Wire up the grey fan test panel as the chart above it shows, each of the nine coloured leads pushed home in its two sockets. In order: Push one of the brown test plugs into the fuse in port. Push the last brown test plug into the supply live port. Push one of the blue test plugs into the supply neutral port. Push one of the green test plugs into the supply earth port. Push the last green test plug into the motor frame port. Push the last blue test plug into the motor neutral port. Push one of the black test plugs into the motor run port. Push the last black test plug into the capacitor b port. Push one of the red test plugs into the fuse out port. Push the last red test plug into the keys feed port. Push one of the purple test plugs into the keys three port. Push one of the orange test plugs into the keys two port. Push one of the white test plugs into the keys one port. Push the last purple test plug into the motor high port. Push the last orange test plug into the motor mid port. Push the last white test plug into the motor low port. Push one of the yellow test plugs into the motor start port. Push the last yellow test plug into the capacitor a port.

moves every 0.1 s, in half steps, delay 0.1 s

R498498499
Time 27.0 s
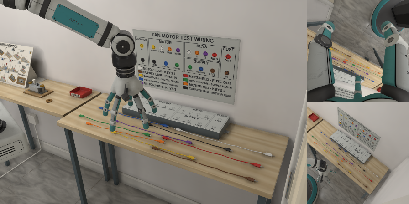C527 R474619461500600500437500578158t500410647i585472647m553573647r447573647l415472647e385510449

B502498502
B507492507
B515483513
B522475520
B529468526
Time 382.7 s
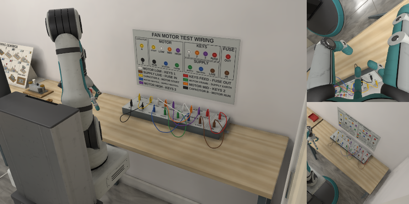C527 R409657561500600501551499586049t500468634i611464631m519527633r481526633l387463629e429544474

hold
hold
hold
hold
hold
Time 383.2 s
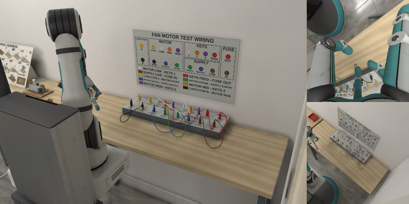C527 R409657561500600501551499586049t500468634i611464631m519527633r481526633l387463629e429544474

done
